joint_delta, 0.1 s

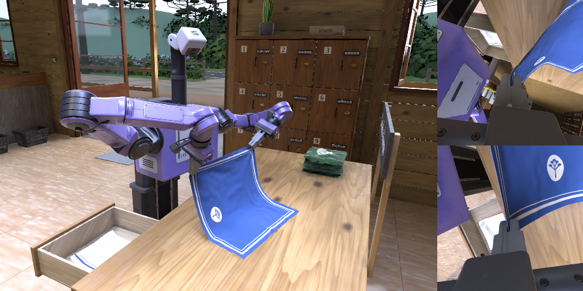R joints 156 56 44 133 -2 -99 -2, 275 -160 1031, -38 20 -90, 92 0 -39, 2. L joints 144 105 53 136 -3 -112 169, 271 224 1035, -27 -72 -64, 96 -14 -24, 2. Torso joints 693. Base. Camera 935 -878 1414, -58 76 -29, 79 62 2

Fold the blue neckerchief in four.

R454482499463485503474498 L495448458462477544445498 B500500500
